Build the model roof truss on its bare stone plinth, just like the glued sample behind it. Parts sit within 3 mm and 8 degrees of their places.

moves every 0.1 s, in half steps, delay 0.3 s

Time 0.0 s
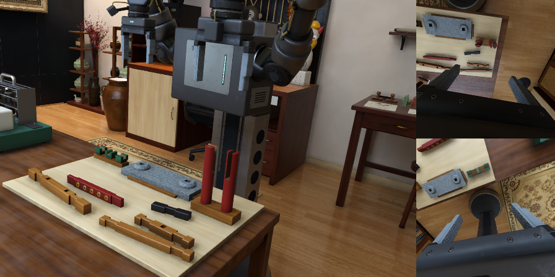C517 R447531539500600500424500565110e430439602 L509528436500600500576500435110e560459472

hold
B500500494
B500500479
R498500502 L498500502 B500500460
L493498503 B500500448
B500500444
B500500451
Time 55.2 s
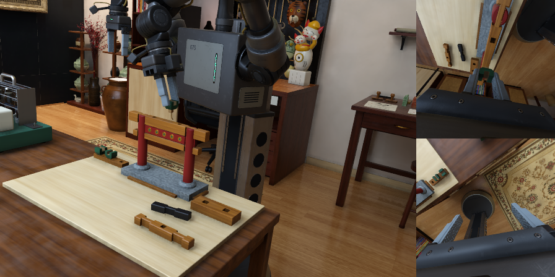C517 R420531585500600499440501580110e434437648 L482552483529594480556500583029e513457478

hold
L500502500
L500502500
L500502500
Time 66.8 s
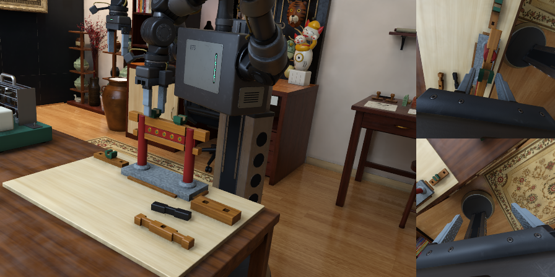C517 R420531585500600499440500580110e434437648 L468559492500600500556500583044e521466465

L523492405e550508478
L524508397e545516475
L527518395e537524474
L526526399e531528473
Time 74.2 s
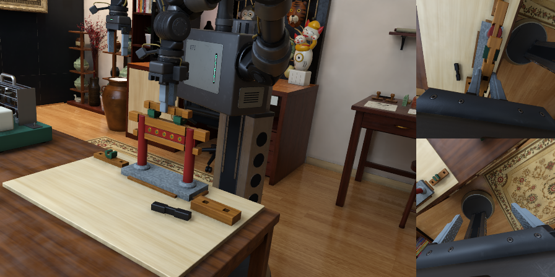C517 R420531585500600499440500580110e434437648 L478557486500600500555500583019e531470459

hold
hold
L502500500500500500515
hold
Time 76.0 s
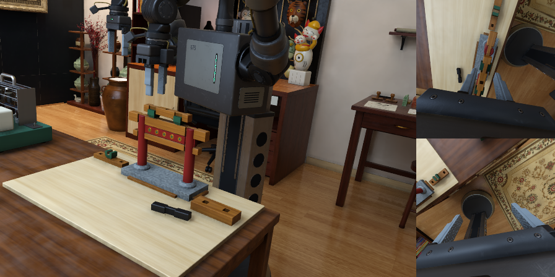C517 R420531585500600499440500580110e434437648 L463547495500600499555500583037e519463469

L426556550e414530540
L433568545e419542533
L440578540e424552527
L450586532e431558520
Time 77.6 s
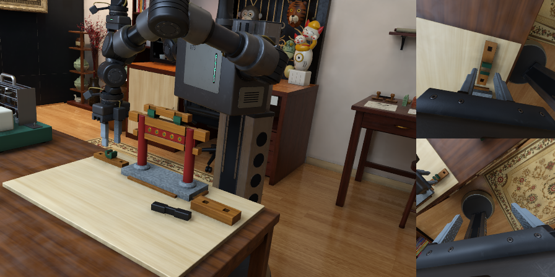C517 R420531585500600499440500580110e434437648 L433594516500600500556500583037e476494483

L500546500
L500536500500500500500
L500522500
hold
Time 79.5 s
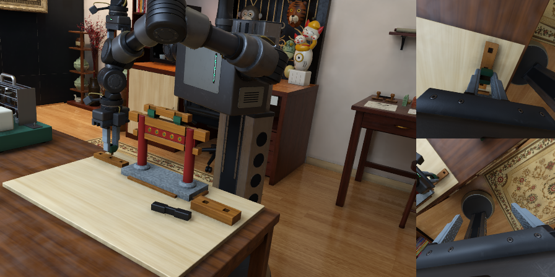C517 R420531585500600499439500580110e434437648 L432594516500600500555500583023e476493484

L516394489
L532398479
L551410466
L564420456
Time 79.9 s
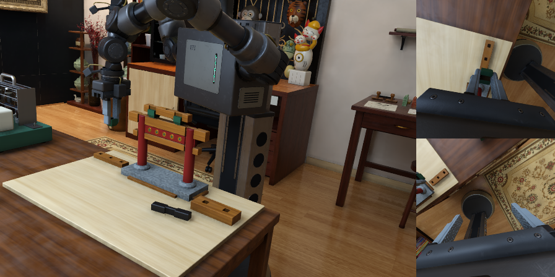C517 R420531585500600499440501580110e434437648 L433574516500600500555500583023e481482485

L574432450e588450463
L579440445
L583450441
L585458442
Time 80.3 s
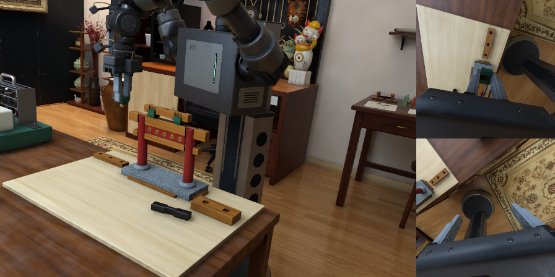C517 R420531585500600499439501580110e434437648 L444556509499600500555501583023e495469480

L590466441
L588478440
L576492446e583500468
L563506456e567504475
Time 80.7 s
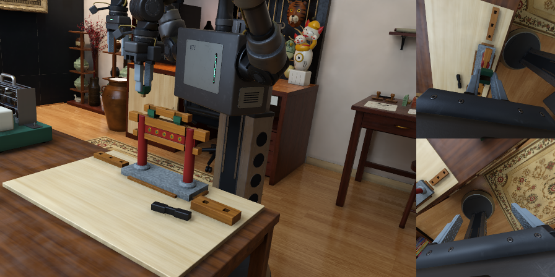C517 R420531585500600499439501580110e434437648 L463545495499600500555501583023e520462469

L541514473e540510481
L521516485e519510487
L507512495e503506492
L502508498
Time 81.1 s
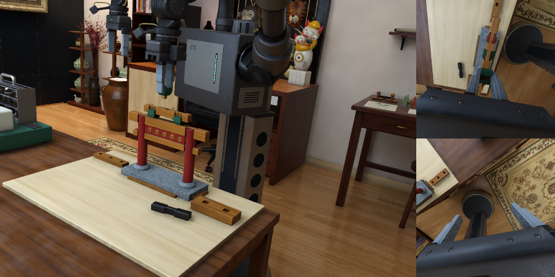C517 R420531585500600499439500580110e434437648 L476544487500600500555500583023e532462465

L500504500
hold
hold
hold
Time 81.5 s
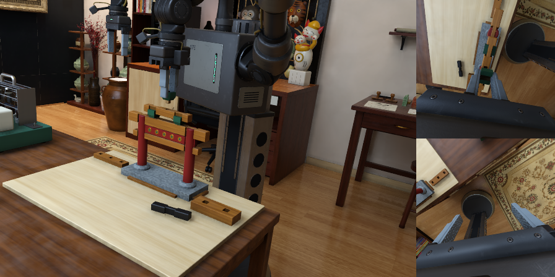C517 R420531585500600499440500580110e434437648 L478547486500600500555500583023e535464462

L500510502
L500520502
L500520500
L500516498
L500516500
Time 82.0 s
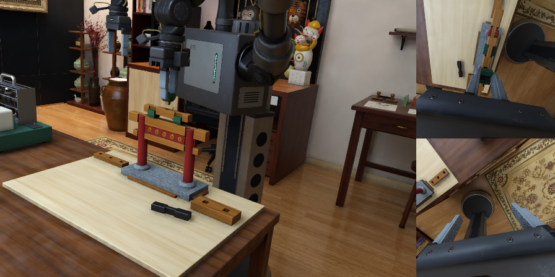C517 R420531585500600499439500580110e434437648 L478549486500600500555500583023e534465462

L500518502
L500512500
hold
hold
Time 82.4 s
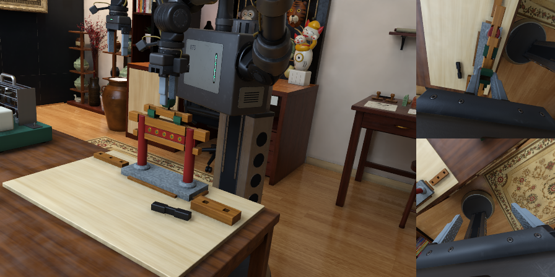C517 R420531585500600499439500580110e434437648 L478552486500600500555500583023e533466461

hold
L500500500500500500515
hold
hold
hold
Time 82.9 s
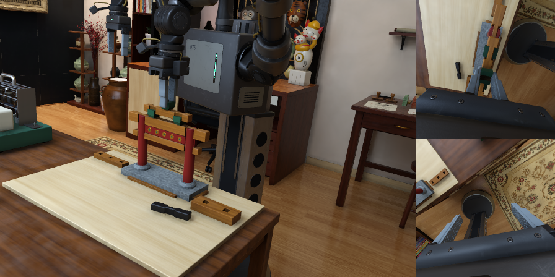C517 R420531585500600499439500580110e434437648 L478553486500600500555500583023e532467460

hold
hold
L500488500
L500466498500498500500
L507454485
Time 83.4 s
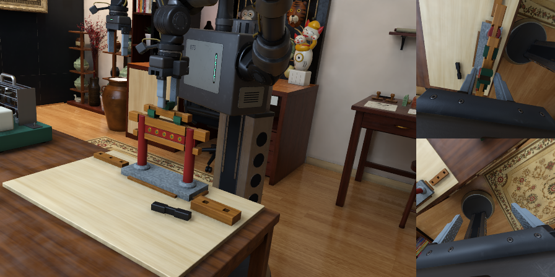C517 R420531585500600499440500580110e434437648 L477553486500600500555500583038e532467460

L514460464500496500500
L523482439500494500500
L529508418500494500500e544518481
L532532408500494500500e543530473
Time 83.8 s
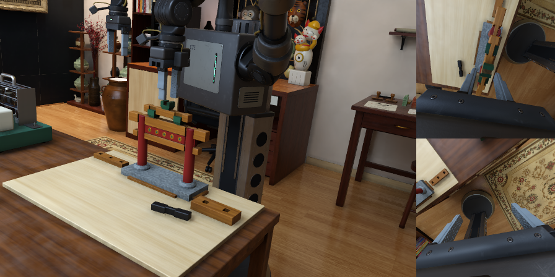C517 R420531585500600499440501580110e434437648 L479545482500600500554500584038e537465461

L530546410500494500500e536538470
L529558416500492500500
L528566424498492500500
L527576430498492500500
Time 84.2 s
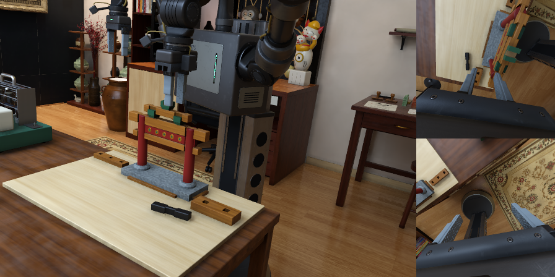C517 R420531585500600499439500580110e434437648 L484549467500600500551500586038e544468458

L524580435498494500500
L520586443500494500500
L517590450500494500500
L513594460498492502500
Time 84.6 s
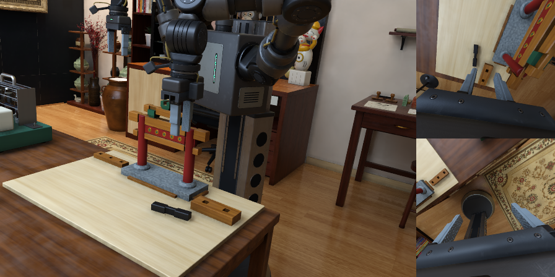C517 R420531585500600499440500580110e434437648 L490565450500600500545500589038e550481449

L511596470498492502500
L508590479500494502500e498562479
L504578487500496500500e495556483
L501558494e496548487
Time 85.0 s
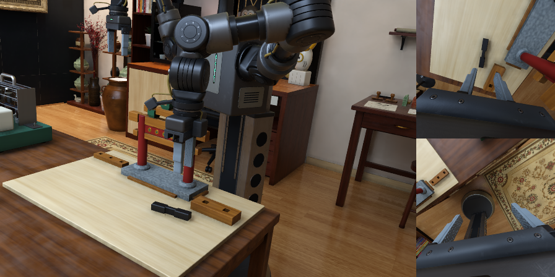C517 R420531585500600499439500580110e434437648 L494584441500600500541500591038e551493444

L500538498498498502500e499536492
L500520500e501520496
L500510502e500510498
L500504502500500500500
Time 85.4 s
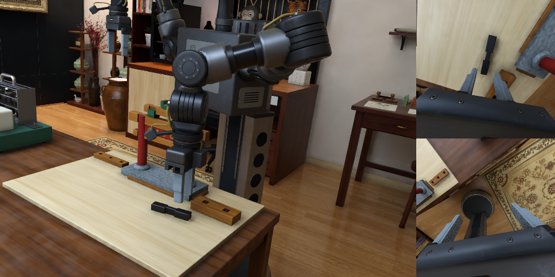C517 R420531585500600499439500580110e434437648 L494597439500600500539500592038e550503441

hold
hold
L498518500
L498536502502498500500
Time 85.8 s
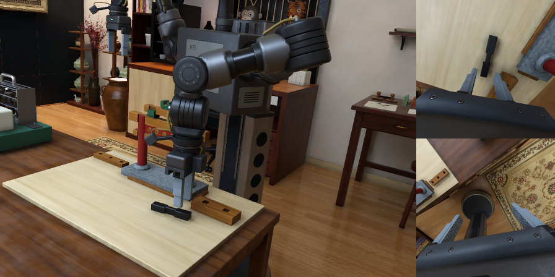C517 R420531585500600499440500580110e434437648 L494599439500600500539500592038e550505441

L498544502
L498538500e495536495
L500522500e501528496
L502508500
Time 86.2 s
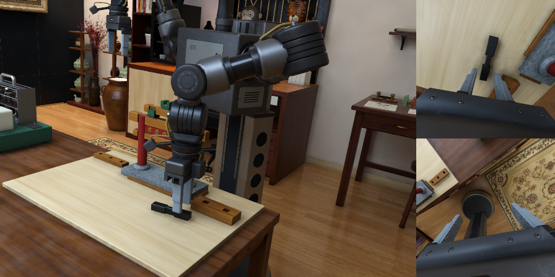C517 R420531585500600499440500580110e434437648 L494604439500600501538499593038e549507441

hold
L500500500500500500462
hold
hold
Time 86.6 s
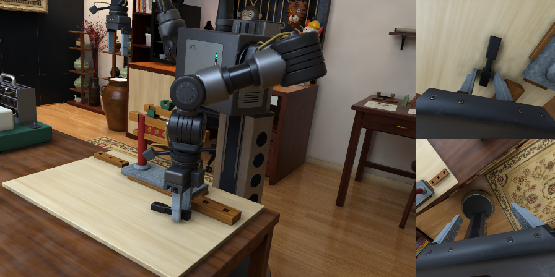C517 R420531585500600499440500580110e434437648 L494608439500600501538499593038e549511440

hold
hold
hold
hold
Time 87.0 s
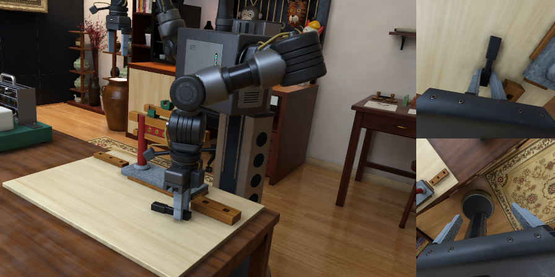C517 R420531585500600499440500580110e434437648 L494608439500600501538499593018e548511440

hold
L500470500500490500500
L500438502498480500500
L499414506498470500500
L498410510500464500500
L496406513502460500500e505436515
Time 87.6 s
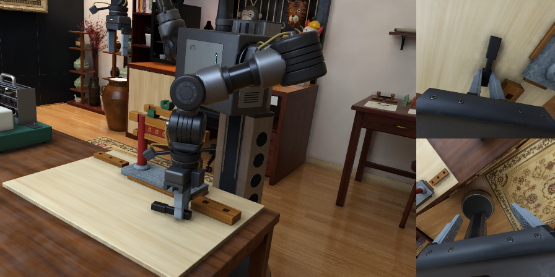C517 R420531585500600499440500580110e434437648 L494604439500600500533500594017e550509440

L495408515500458498500e501430518
L494408521500460498500e498428522
L495410530500460498500e500434522
L491410537500460500500e497428528
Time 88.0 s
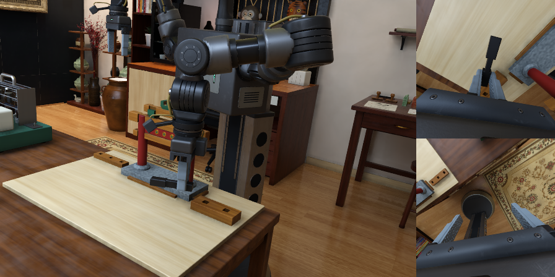C517 R420531585500600499440500580110e434437648 L493588441499600500512500599017e552501442

L490416543500460500500e497432530
L487422549502460500500e492430535
L486426556502460498500e490436535
L485432564500460498500e487448530
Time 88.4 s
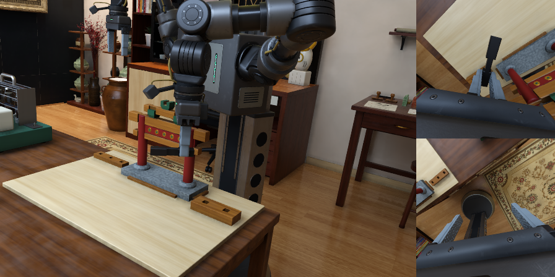C517 R420531585500600499440500580110e434437648 L492569446499600500482500598017e552487447

L484440570500460500500e486448534
L483450576500460500500e483444538
L482458582502460500500e480452535
L481468588502460500500e472464530
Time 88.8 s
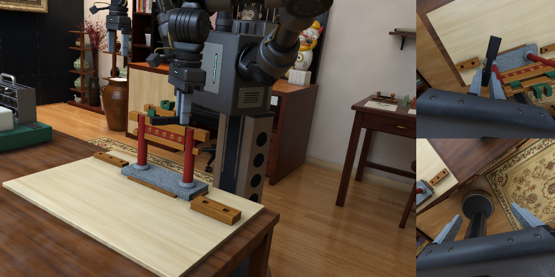C517 R420531585500600499440500580110e434437648 L489553458500600500455500589017e550474454

L479480588502460500500
L480492582502462500500
L483502574502466500500
L486508554502480500500
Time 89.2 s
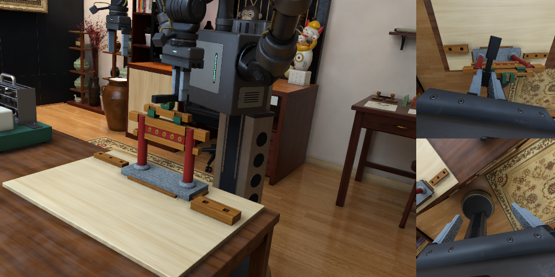C517 R420531585500600499440500580110e434437648 L485544477500600499429500570017e544462462

L492510535
L495508515500498500500
L497506504
L500504500
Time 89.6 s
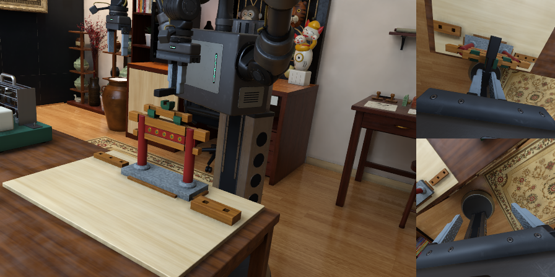C517 R420531585500600499440500580110e434437648 L482544490500600500417500555017e538461465

L500504500
hold
hold
hold
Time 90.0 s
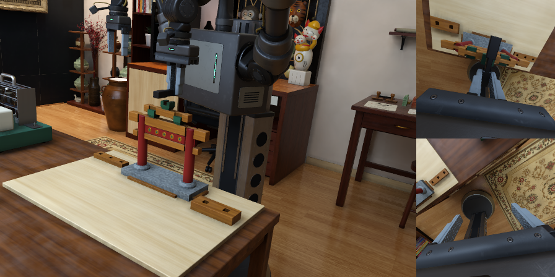C517 R420531585500600499439500580110e434437648 L481545491500600500416500555017e537461464

L500506500
L500514500502500500500
L500516500
L500514500
L500516500
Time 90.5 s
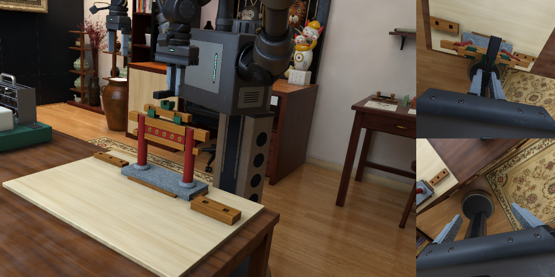C517 R420531585500600499440500580110e434437648 L481546491500600500416500555017e537462464

L500516500
L500512500e496500501
hold
hold
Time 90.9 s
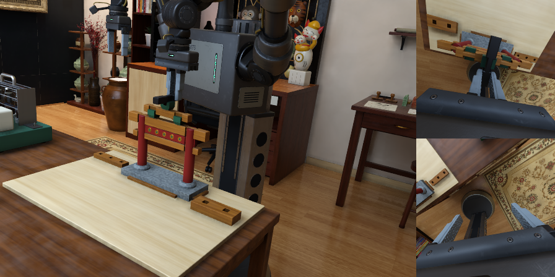C517 R420531585500600499440500580110e434437648 L481550491500600501416499555017e535464462

hold
hold
L500500500500500500515
hold
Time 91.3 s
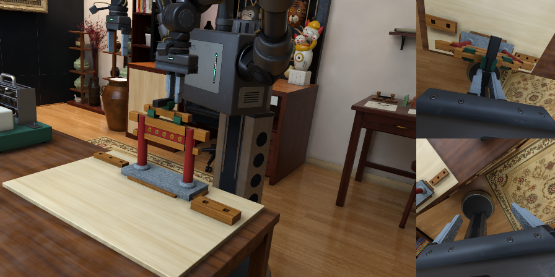C517 R420531585500600499440500580110e434437648 L481551491499600500416499555017e535463463

hold
hold
hold
hold
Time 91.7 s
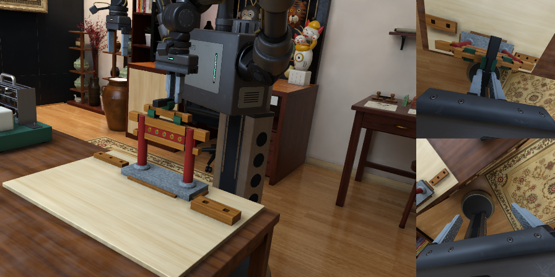C517 R420531585500600499440500580110e434437648 L481551491499600500416499555018e535463463

L500488500
L500466500
L507446495500500500538
L519432487
L535438472
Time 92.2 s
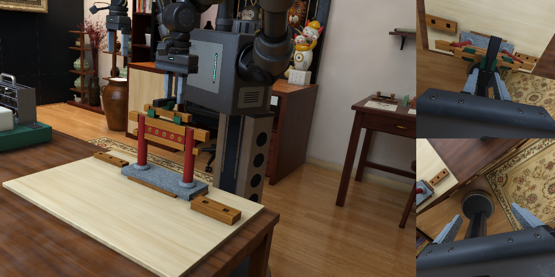C517 R420531585500600499440500580110e434437648 L481550491500600500416499555032e536463463

L557456451e577496499
L572472437e589508493
L576478434e587516493
L576478436e580518494
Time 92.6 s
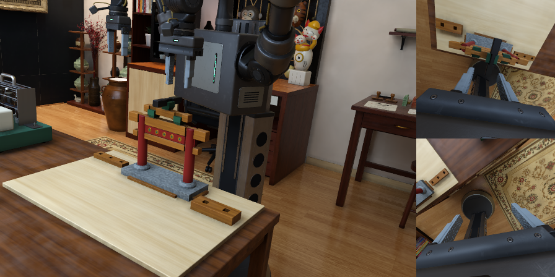C517 R420531585500600499440501580110e434437648 L485538488499600500416499555059e544459465

L569480441e572508505
L557484451e556500514
L543488463e540500513
L526492476
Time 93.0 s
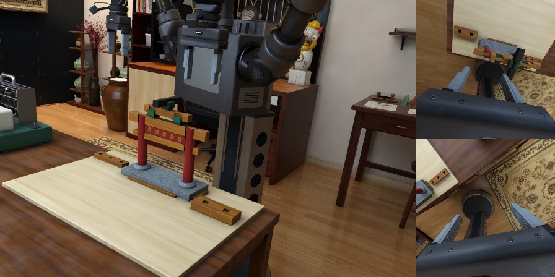C517 R420531585500600499439500580110e434437648 L502532474499600501416499555070e567462464

L510496490
hold
L500500500
hold
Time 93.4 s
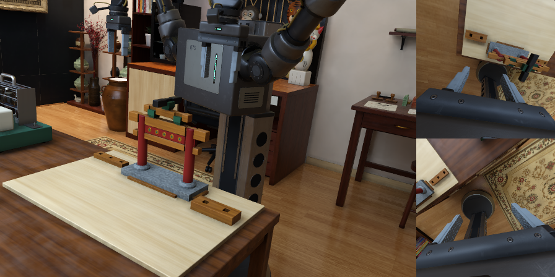C517 R420531585500600499440500580110e434437648 L510530467499600501416499555070e573463466

hold
hold
hold
hold
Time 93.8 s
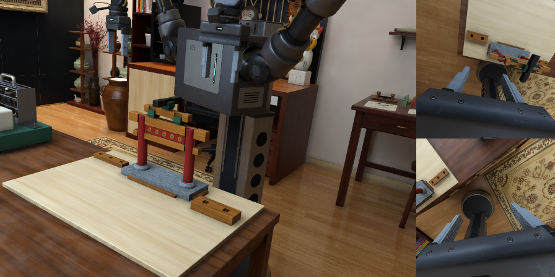C517 R420531585500600499440500580110e434437648 L510530467500600500416500555070e573462466

hold
hold
hold
hold
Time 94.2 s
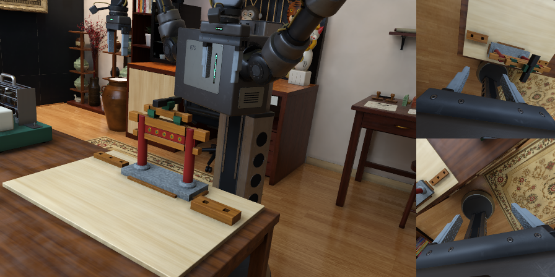C517 R420531585500600499439500580110e434437648 L510530467500600500416500555070e573462466

hold
hold
hold
hold
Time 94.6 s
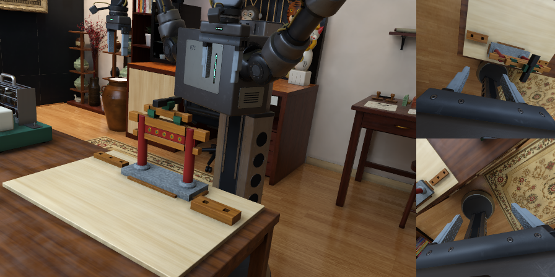C517 R420531585500600499439500580110e434437648 L510530467500600500416500555070e572462466

done
